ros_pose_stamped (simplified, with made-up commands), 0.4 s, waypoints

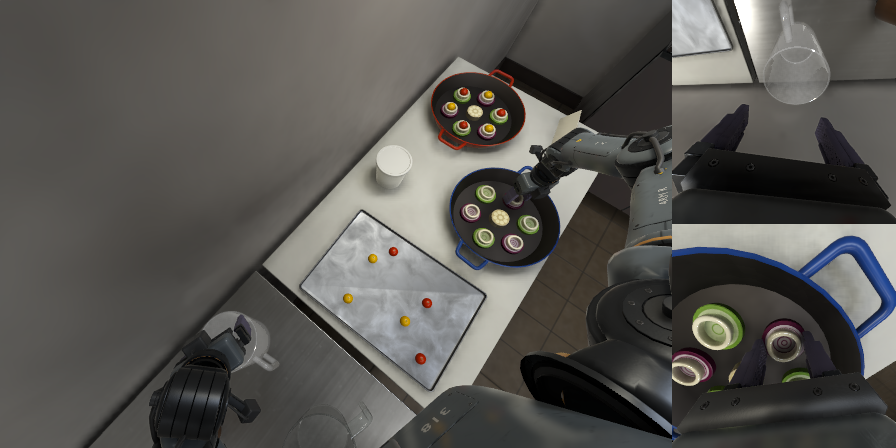R 229 -748 1032, 0 0 -100, -42 -91 0, 52. L 336 144 1291, 42 0 -91, 0 100 0, 94. Base. Head -35 69. Camera 206 -32 1894, 30 -21 -93, -57 -82 0
right_pose: {position: {x: 0.2288, y: -0.7485, z: 1.0318}, orientation: {x: -0.977, y: 0.213, z: 0.001, w: 0.002}}
right_gripper: {position: 0.0516}
left_pose: {position: {x: 0.3355, y: 0.1437, z: 1.2913}, orientation: {x: -0.001, y: 0.977, z: 0.000, w: 0.214}}
left_gripper: {position: 0.0940}
base: {forward: 0.0000, left: 0.0000, turn_left: 0.000}
head: {pan: -0.612, tilt: 1.196}

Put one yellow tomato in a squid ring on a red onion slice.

right_pose: {position: {x: 0.2287, y: -0.7476, z: 1.0374}, orientation: {x: -0.977, y: 0.211, z: 0.002, w: -0.001}}
left_pose: {position: {x: 0.3348, y: 0.1441, z: 1.2913}, orientation: {x: -0.001, y: 0.977, z: 0.000, w: 0.214}}
base: {forward: -0.0001, left: -0.0001, turn_left: 0.001}
head: {pan: -0.610, tilt: 1.196}
